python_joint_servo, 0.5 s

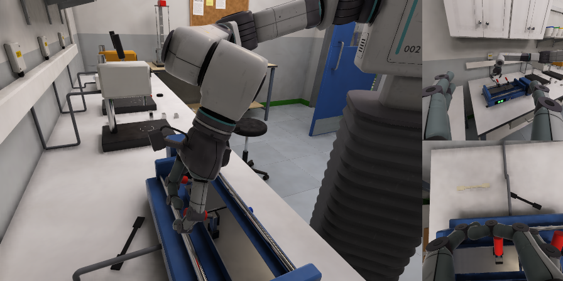R joints 61 54 -61 70 -128 76 -30, 641 -476 1040, 28 -29 -92, -71 -70 0, 26, tips 0 -28 139, 12 -21 107, -12 51 147. L joints 12 39 -5 123 -79 52 -135, 443 97 1350, 38 -92 -7, -93 -38 -4, 126, tips 0 75 145, 12 -74 147, -12 -74 147. Torso joints 425. Camera 888 -318 1316, -83 -33 -44, -38 92 3
right.servo_j([1.067, 0.935, -1.068, 1.215, -2.233, 1.325, -0.521])
right.gripper.move(0.026)
right.move_thumb(0.000, -0.028, 0.139)
right.move_index(0.012, -0.021, 0.107)
right.move_middle(-0.012, 0.051, 0.147)
left.servo_j([0.209, 0.674, -0.089, 2.149, -1.375, 0.915, -2.349])
left.gripper.move(0.126)
left.move_thumb(0.000, 0.075, 0.145)
left.move_index(0.012, -0.074, 0.147)
left.move_middle(-0.012, -0.074, 0.147)
torso.move(0.425)

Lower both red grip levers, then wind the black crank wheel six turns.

right.servo_j([1.054, 0.922, -1.074, 1.188, -2.244, 1.293, -0.521])
right.move_thumb(0.000, -0.029, 0.140)
left.servo_j([0.210, 0.673, -0.089, 2.147, -1.375, 0.915, -2.350])
